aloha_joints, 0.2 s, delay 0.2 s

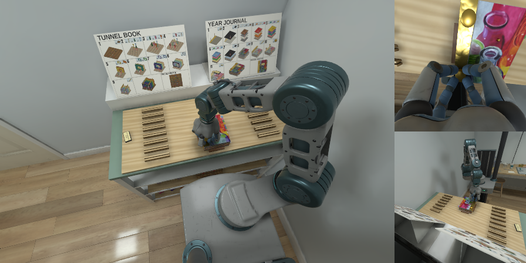R joints 84 -121 21 114 0 45 161, 363 50 84, 0 0 -100, -56 -83 0, 20, tips 0 -19 157, 20 0 157, 0 20 157, -19 0 157. Torso joints 580. Base. Head -10 58. Camera 8 151 738, 52 -9 -85, -17 -99 0
[1.459, -2.109, 0.371, 1.987, 0.005, 0.783, 2.818, 0.12, 0.000, -0.019, 0.157, 0.020, 0.000, 0.157, 0.000, 0.020, 0.157, -0.019, 0.000, 0.157, 0.580, 0.000, 0.000, 0.000, -0.173, 1.013]

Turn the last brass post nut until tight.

[1.382, -2.049, 0.334, 2.039, 0.003, 0.768, 2.289, 0.16, 0.000, -0.023, 0.157, 0.024, 0.000, 0.157, 0.000, 0.024, 0.157, -0.023, 0.000, 0.158, 0.580, 0.000, 0.000, 0.000, -0.173, 1.013]
